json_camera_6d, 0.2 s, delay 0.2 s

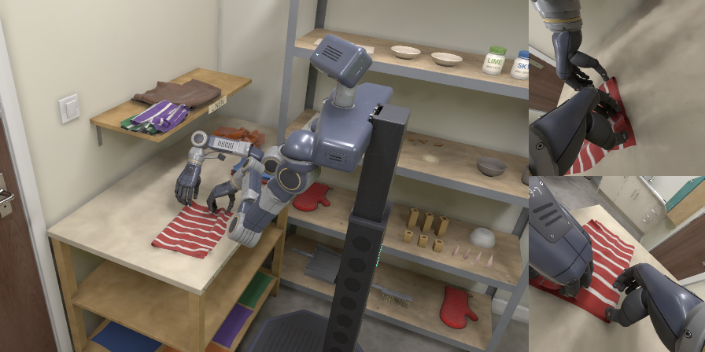R -285 94 1762, -7 87 49, -30 45 -84, 40, tips 15 19 124, 21 74 125, 4 74 125, -13 75 121, -28 77 109. L -168 127 1770, -9 88 47, 98 17 -13, 40, tips 15 -19 125, 21 -74 126, 4 -74 126, -13 -73 122, -27 -74 109. Base. Camera 1837, 7 -86 -50
{"right": {"position": [-0.285, 0.094, 1.762], "rotation": [0.951, 0.209, -0.229, -0.302, 0.448, -0.841], "gripper": 0.040, "thumb": [0.015, 0.019, 0.124], "index": [0.021, 0.074, 0.125], "middle": [0.004, 0.074, 0.125], "ring": [-0.013, 0.075, 0.121], "little": [-0.028, 0.077, 0.109]}, "left": {"position": [-0.168, 0.127, 1.770], "rotation": [0.192, -0.447, 0.874, 0.977, 0.170, -0.128], "gripper": 0.040, "thumb": [0.015, -0.019, 0.125], "index": [0.021, -0.074, 0.126], "middle": [0.004, -0.074, 0.126], "ring": [-0.013, -0.073, 0.122], "little": [-0.027, -0.074, 0.109]}, "base": [0.000, 0.000, 0.000]}

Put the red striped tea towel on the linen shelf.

{"right": {"position": [-0.290, 0.098, 1.768], "rotation": [0.954, 0.201, -0.221, -0.291, 0.451, -0.844], "gripper": 0.040, "thumb": [0.015, 0.019, 0.124], "index": [0.021, 0.074, 0.125], "middle": [0.004, 0.075, 0.125], "ring": [-0.013, 0.075, 0.121], "little": [-0.027, 0.076, 0.109]}, "left": {"position": [-0.160, 0.127, 1.765], "rotation": [0.187, -0.478, 0.858, 0.977, 0.177, -0.114], "gripper": 0.041, "thumb": [0.015, -0.019, 0.125], "index": [0.021, -0.074, 0.126], "middle": [0.004, -0.075, 0.126], "ring": [-0.013, -0.075, 0.122], "little": [-0.028, -0.077, 0.109]}, "base": [0.000, 0.000, 0.000]}
